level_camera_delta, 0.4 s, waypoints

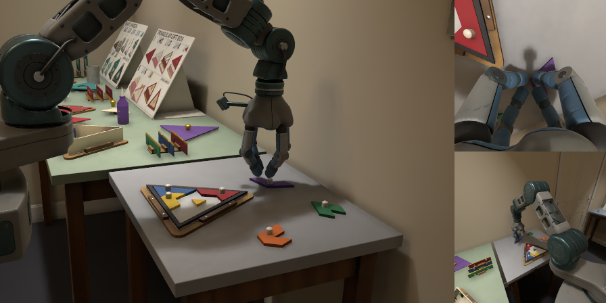R 90 354 1005, -1 100 -1, 82 2 57, 16, tips 0 -18 158, 18 0 158, 0 18 158, -17 0 158. Base. Camera 402, 1 30 95, 100 -3 0

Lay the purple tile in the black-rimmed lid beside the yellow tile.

R515503512501509499501i501500500m500500500r500500500 B500500500
